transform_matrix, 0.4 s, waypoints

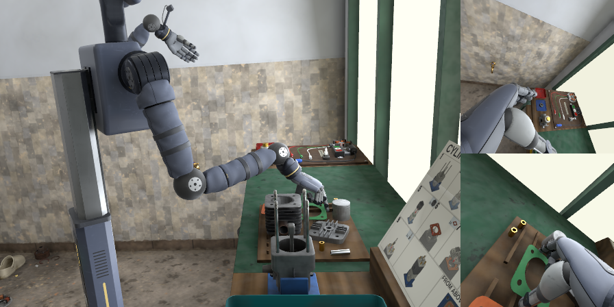R 535 -347 33, 0 2 -100, 81 -59 -1, 64, tips 15 -7 124, 15 100 125, 6 44 69, -9 40 61, -20 39 55. L 479 371 554, 64 -54 -54, -44 -84 32, 96, tips 15 12 123, 21 -106 124, 4 -106 125, -13 -107 122, -28 -104 102. Base. Camera -273 -1347 576, 45 86 -26, 88 -48 -7
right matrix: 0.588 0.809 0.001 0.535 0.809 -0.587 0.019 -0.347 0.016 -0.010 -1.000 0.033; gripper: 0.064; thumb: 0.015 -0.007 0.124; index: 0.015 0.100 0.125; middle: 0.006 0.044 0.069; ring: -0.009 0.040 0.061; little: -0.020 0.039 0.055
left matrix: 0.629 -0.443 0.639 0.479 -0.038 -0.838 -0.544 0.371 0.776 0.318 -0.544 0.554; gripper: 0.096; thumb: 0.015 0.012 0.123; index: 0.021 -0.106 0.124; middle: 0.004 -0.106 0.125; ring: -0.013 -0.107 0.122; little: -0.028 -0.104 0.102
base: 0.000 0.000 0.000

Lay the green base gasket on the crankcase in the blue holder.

right matrix: 0.588 0.809 0.001 0.537 0.809 -0.588 0.019 -0.355 0.016 -0.010 -1.000 0.079; gripper: 0.050; thumb: 0.015 0.007 0.127; index: 0.015 0.087 0.128; middle: 0.006 0.044 0.065; ring: -0.009 0.040 0.058; little: -0.020 0.040 0.053
left matrix: 0.629 -0.443 0.639 0.479 -0.038 -0.838 -0.544 0.371 0.776 0.317 -0.544 0.555
base: 0.000 0.000 -0.001
